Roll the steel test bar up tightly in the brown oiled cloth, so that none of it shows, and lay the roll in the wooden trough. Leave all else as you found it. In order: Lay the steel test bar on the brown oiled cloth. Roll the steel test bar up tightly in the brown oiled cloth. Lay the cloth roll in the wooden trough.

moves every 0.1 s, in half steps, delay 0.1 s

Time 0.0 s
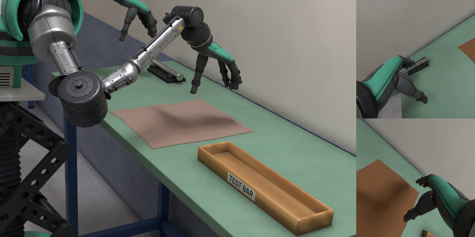C522 R527614600501600500581499558096t515488623i521606624m504606625r487607622l472604602e454604533 L472603685499600500418500442096t515512623i521394624m504394625r487393622l472396602e401563739

hold
B499498500
B496495498
B492489497
B488483495
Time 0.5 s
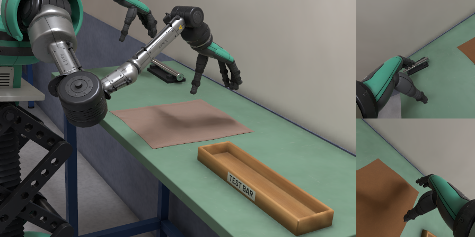C522 R527614599501600500582500558096t515488623i521606624m504606625r487607622l472604602e454604532 L472603683499600500418499443096t515512623i521394624m504394625r487393622l472396602e401563738

B484477494
B480472492
B476468491
B474464490
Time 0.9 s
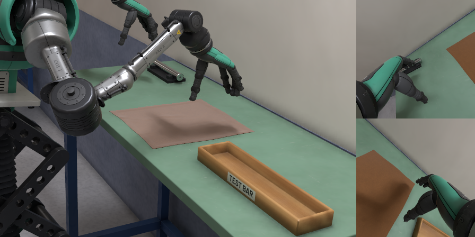C522 R526614584501600500583500556096t515488623i521606624m504606625r487607622l472604602e452604521 L473603670499600500417499444096t515512623i521394624m504394625r487393622l472396602e403563728

B472462490
B470459489
B469458488
B469457488
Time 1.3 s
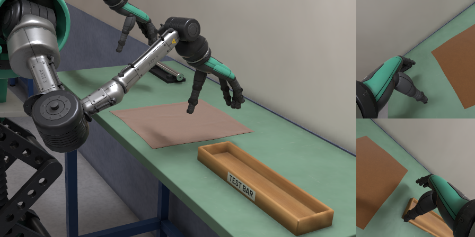C522 R525614560501600500584500554096t515488623i521606624m504606625r487607622l472604602e448604500 L474603647499600500416499447096t515512623i521394624m504394625r487393622l472396602e405563708

B469458489
B469459489
B471461489
B474464490
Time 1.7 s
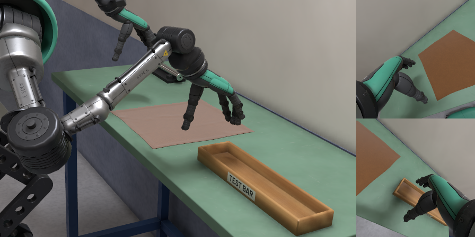C522 R522614535501600500586499551096t515488623i521606624m504606625r487607622l472604602e444604477 L474603623499600500414500449096t515512623i521394624m504394625r487393622l472396602e407563686

B477468491
B480472492
B483477494
B487482495
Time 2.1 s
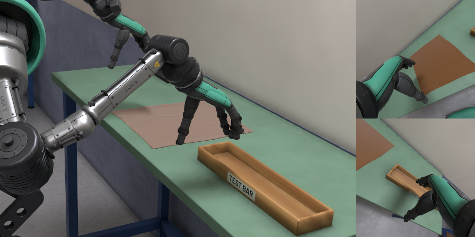C522 R519614516501600500587499549096t515488623i521606624m504606625r487607622l472604602e440604459 L473603605499600500413500451096t515512623i521394624m504394625r487393622l472396602e409563669

B492488497
B496494498
hold
hold
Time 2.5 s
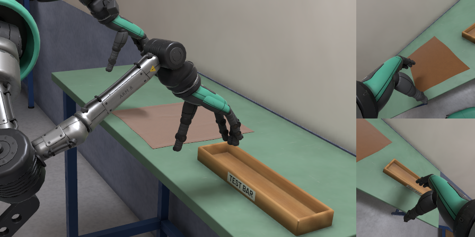C522 R518614509501600500588499548096t515488623i521606624m504606625r487607622l472604602e438604451 L473603599499600500412500452096t515512623i521394624m504394625r487393622l472396602e409563662

hold
hold
hold
hold
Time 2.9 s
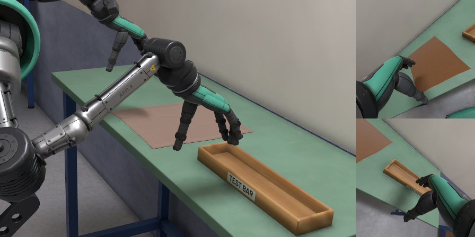C522 R518614510501600500588499548096t515488623i521606624m504606625r487607622l472604602e438604451 L473603600499600500412500452096t515512623i521394624m504394625r487393622l472396602e409563662

hold
hold
R500498504
R501492518503496499500
